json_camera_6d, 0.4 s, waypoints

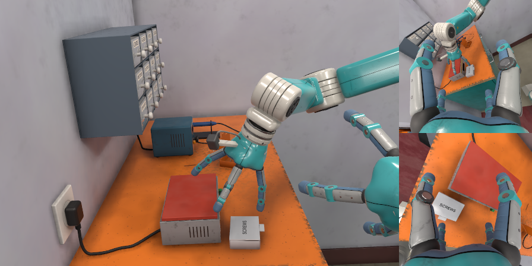R 57 112 762, -37 83 42, 30 -32 90, 126, tips 0 -73 123, 73 0 123, 0 73 123, -74 0 123. L 203 50 470, -11 -10 99, 97 -23 8, 126, tips 0 73 123, 73 0 123, 0 -73 123, -73 0 123. Camera 465, -7 -94 -32
{"right": {"position": [0.057, 0.112, 0.762], "rotation": [-0.876, -0.464, 0.130, 0.304, -0.322, 0.896], "gripper": 0.126, "thumb": [0.000, -0.073, 0.123], "index": [0.073, 0.000, 0.123], "middle": [0.000, 0.073, 0.123], "ring": [-0.074, 0.000, 0.123]}, "left": {"position": [0.203, 0.050, 0.470], "rotation": [-0.220, -0.967, -0.125, 0.969, -0.231, 0.082], "gripper": 0.126, "thumb": [0.000, 0.073, 0.123], "index": [0.073, 0.000, 0.123], "middle": [0.000, -0.073, 0.123], "ring": [-0.073, 0.000, 0.123]}}

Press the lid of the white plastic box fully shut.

{"right": {"position": [0.088, 0.055, 0.730], "rotation": [-0.875, -0.466, 0.130, 0.305, -0.324, 0.896], "gripper": 0.126, "thumb": [0.000, -0.072, 0.123], "index": [0.073, 0.000, 0.124], "middle": [0.000, 0.072, 0.123], "ring": [-0.073, 0.000, 0.123]}, "left": {"position": [0.202, 0.050, 0.470], "rotation": [-0.220, -0.967, -0.125, 0.969, -0.231, 0.083], "gripper": 0.126, "thumb": [0.000, 0.073, 0.123], "index": [0.073, 0.000, 0.123], "middle": [0.000, -0.073, 0.123], "ring": [-0.073, 0.000, 0.123]}}
